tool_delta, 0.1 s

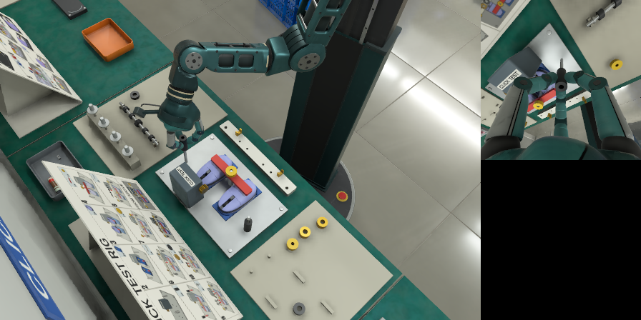R -119 928 600, 0 100 -2, 45 1 89, 14, tips 0 -15 153, 14 8 153, -13 8 153. Base. Camera 1051, 3 86 50, 100 -3 0

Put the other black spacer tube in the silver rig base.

R500500507500500500486t500508497i490494495m510493495 B500500500
